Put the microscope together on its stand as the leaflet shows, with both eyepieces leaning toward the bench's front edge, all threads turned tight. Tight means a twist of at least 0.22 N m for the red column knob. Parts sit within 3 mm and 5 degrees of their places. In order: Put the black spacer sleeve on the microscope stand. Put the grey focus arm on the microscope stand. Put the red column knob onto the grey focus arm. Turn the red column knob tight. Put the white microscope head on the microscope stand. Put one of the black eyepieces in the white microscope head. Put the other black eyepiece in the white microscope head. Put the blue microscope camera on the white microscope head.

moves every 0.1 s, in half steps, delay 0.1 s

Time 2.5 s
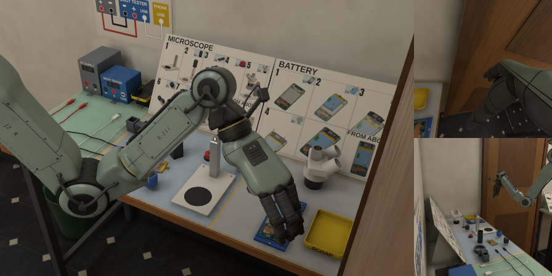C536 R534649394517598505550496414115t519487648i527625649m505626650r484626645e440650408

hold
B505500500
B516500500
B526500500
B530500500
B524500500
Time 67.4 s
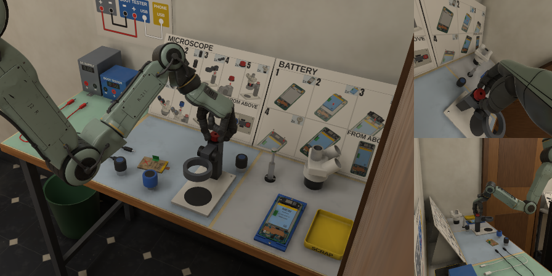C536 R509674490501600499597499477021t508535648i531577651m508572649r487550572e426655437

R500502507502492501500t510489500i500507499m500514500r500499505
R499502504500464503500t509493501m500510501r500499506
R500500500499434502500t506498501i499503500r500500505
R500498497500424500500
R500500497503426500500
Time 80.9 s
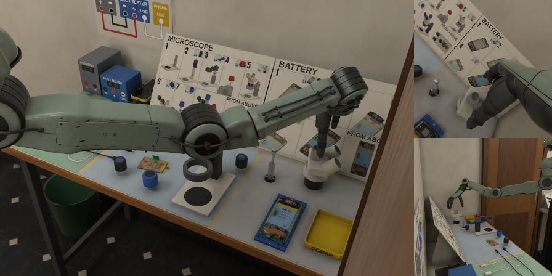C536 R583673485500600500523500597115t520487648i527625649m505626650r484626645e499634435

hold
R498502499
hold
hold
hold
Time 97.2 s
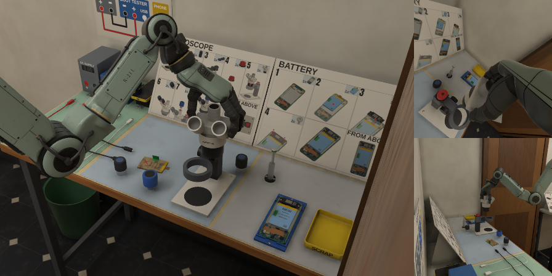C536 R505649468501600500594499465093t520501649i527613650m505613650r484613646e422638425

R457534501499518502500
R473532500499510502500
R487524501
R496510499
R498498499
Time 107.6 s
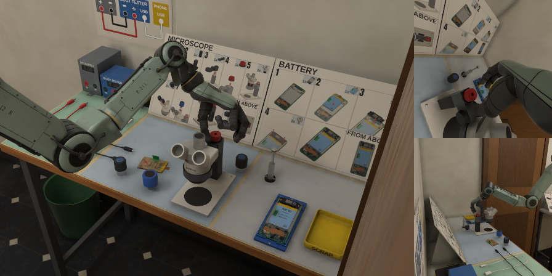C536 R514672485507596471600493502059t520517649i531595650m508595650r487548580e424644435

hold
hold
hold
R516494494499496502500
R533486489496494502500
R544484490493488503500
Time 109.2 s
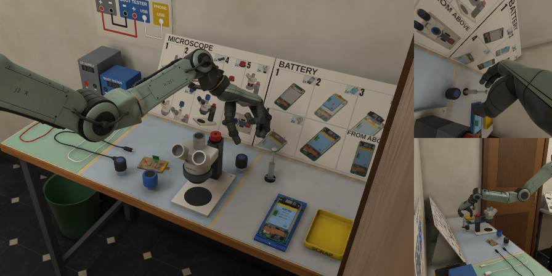C536 R533683500523586454589501545059t520517649i531595650m508595650r487548580e436631446

R482536504
R492520501
hold
hold
hold
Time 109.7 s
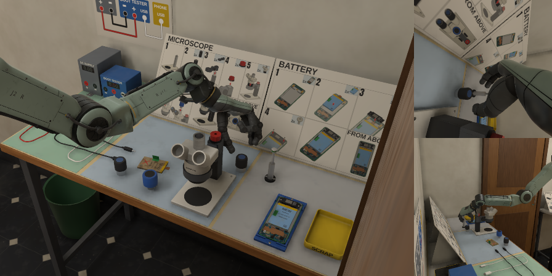C536 R530691501527584454586500551059t520517649i531595650m508595650r487548580e433634445

R498522499t500501500
R497544500t500508500i500496500m500496500r500500499
R499550502t500502500i500499500m500499500r500500499
R500546503t500505500i500497500m500497500
R500538500t500498500i500499500m500499500r500500501
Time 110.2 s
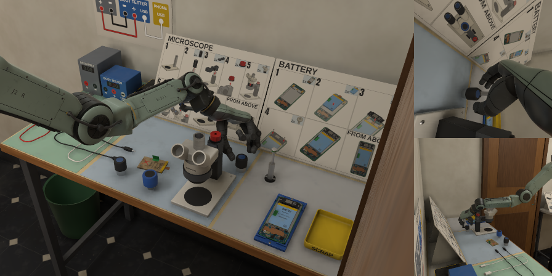C536 R529700501527584453586500550052t520521649i531593650m508593650r487548579e434633446

R500526500i500499500m500499500r500500501
R500512500
hold
hold
Rt500502500i500498500m500498500
Rt500505500i500495500m500495500
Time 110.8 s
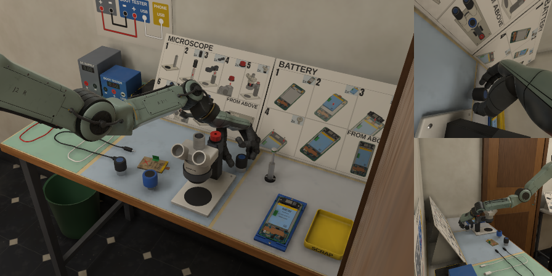C536 R529704501527584454586500551053t519520649i531592650m508592650r487548580e435631447

Rt500509500i500492500m500492500
Rt500511500i500490500m500490500
Rt500511500i500489500m500489500
Rt500499500i500499500m500499500
Rt501509498i499497499m500496498r500500498
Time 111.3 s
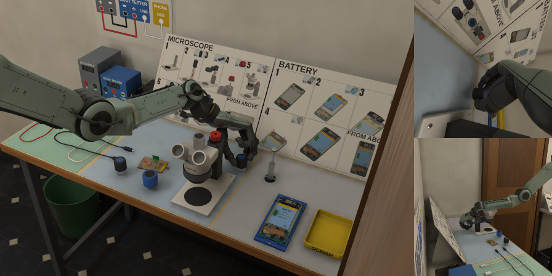C536 R530704502527584454586500551032t520530649i531580650m508581650r487548580e435631447

Rt502523493i499491497m499491496r500500496
Rt504536487i498483495m499484493
Ri498483495r500500496
R500498500t503534487i498481494m499481492r500500497
R500490500m499481493r500500497
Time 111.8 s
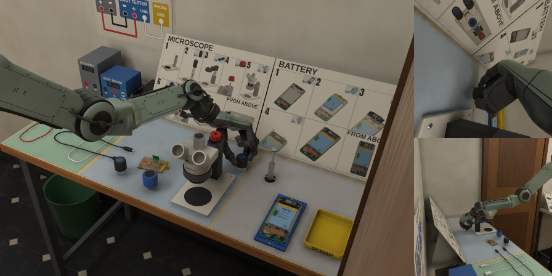C536 R529705501527584454586500551028t520533648i530581650m508581649r487548575e435631447

R500480500t503533488r500501497
R500468500r500501497
R503454500503502500500
R507432497509506501500t503534487r500501497
R510416493512508501500
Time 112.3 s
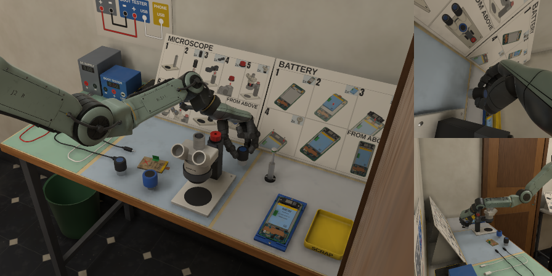C536 R530696502527585455587499550028t520533648i531580650m507580649r487549571e433633445

R509408484516510502500
R506410475520514502500i497481494r500501498
R497418463522516501500
R487424453521514498500
R476434444521514498500
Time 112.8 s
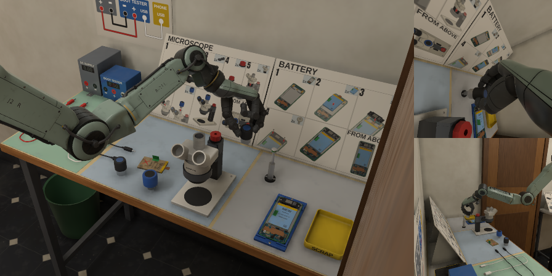C536 R530672495522593469592491539028t520533648i531580650m507580649r486551568e432638439

R470438439523516499500
R466442431524516497500
R459446427525516496500
R453452422525518496500
R448458418525518493500
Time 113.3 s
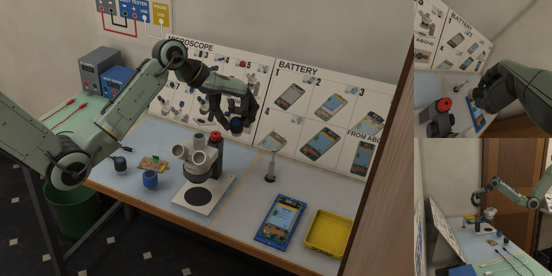C536 R520656478524597490595479522028t520533648i531580650m507580649r486551567e424648426

R445466419523518492500
R442472417523518492500t502534487m501482493r500501500
R439482417524516490500
R438492419524516490500
R437502423520514492500
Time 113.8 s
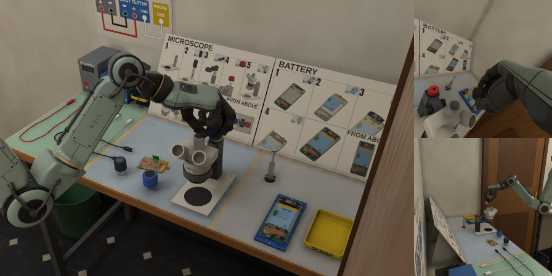C536 R504648457533594509594467501028t519533648i531580650m508581650r486552567e406658408

R442512434515510493500
R454522450508508496500
R471528475
R489530495500502500500
R501530508
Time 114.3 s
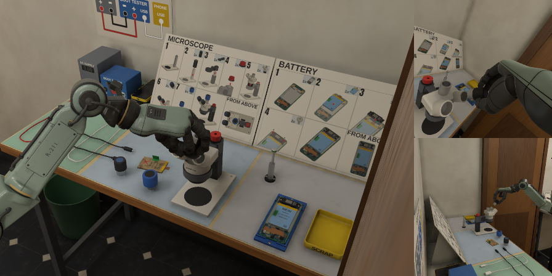C536 R492652444538591516593463491028t519533648i531579650m509581650r486552567e385660392

R502522511500500500500
R501508506
hold
R500500500
hold
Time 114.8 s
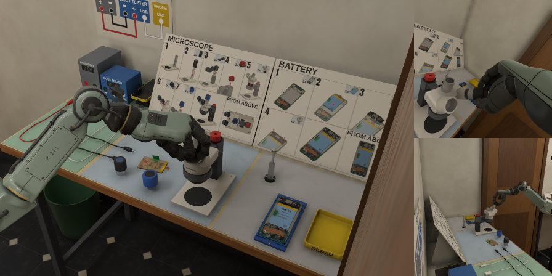C536 R492656445538591516592463491028t519533648i531579650m509581650r486552567e384660390

R500500503
R502500504500502497500
R504502505502506501500t505534487
R504504508507514510500
R506506509510520517500
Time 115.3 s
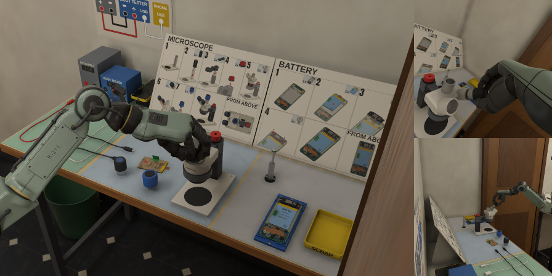C536 R493656446537591516593464487028t519533648i531579650m509581650r486552567e384660391

R509508509510522520500
R507506507507518517500
R502502504503510510500
hold
hold
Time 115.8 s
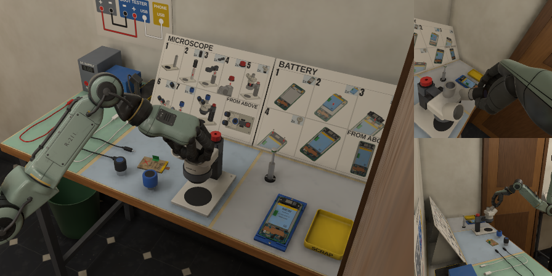C536 R494658448528595517593478471028t519533648i531579650m509580650r486552567e393660398

hold
R505506506
R508514513
R506514512
R504510508
